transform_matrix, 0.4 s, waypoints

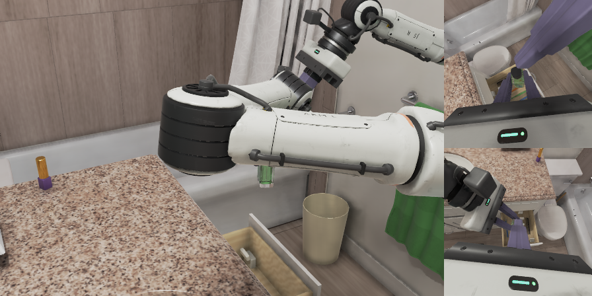R 485 214 517, 14 59 -79, 97 -24 -1, 0. L 491 233 428, 58 -23 -78, -38 -93 -1, 30. Camera -261 713 900, 80 -40 -45, -45 -89 0
right matrix: 0.193 0.971 0.140 0.485 0.769 -0.239 0.593 0.214 0.609 -0.007 -0.793 0.517; gripper: 0.000
left matrix: 0.725 -0.375 0.577 0.491 -0.300 -0.927 -0.225 0.233 0.620 -0.010 -0.785 0.428; gripper: 0.030

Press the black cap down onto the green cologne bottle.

right matrix: 0.192 0.971 0.145 0.490 0.769 -0.241 0.593 0.236 0.610 -0.003 -0.792 0.502
left matrix: 0.724 -0.375 0.579 0.491 -0.298 -0.927 -0.228 0.234 0.622 -0.007 -0.783 0.422; gripper: 0.020
